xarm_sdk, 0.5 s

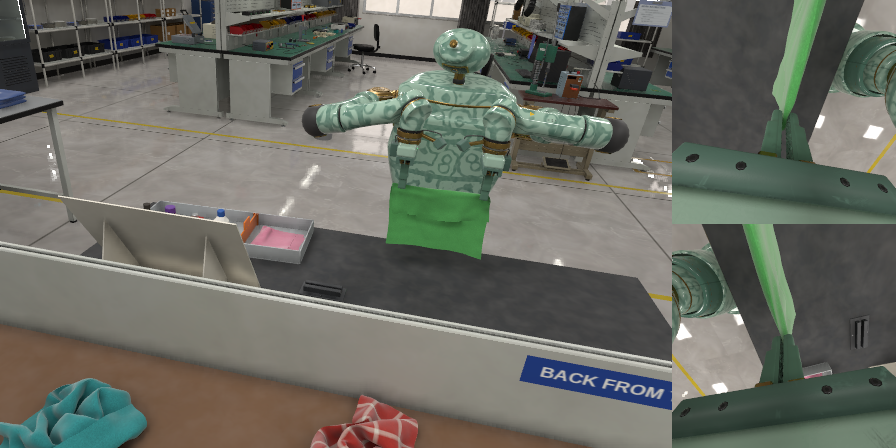R 426 -113 1050, 0 -1 -100, 100 0 0, 2. L 427 106 1052, 0 -1 -100, -100 -1 0, 7. Base. Camera 1670 -57 1531, -88 -16 -45, -22 97 7
right.set_servo_cartesian([426.3, -113.5, 1050.4, -180.0, 0.5, 89.8])
right.set_gripper_position(16)
left.set_servo_cartesian([426.8, 106.1, 1052.5, -179.9, -0.3, -89.5])
left.set_gripper_position(57)
base.move(0.0, 0.0, 0.0)

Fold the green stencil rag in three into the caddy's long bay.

right.set_servo_cartesian([426.5, -113.7, 1050.2, -180.0, 0.6, 89.8])
right.set_gripper_position(0)
left.set_servo_cartesian([427.0, 106.3, 1052.2, -179.9, -0.3, -89.6])
left.set_gripper_position(37)
base.move(-2.1, -21.0, 0.1)
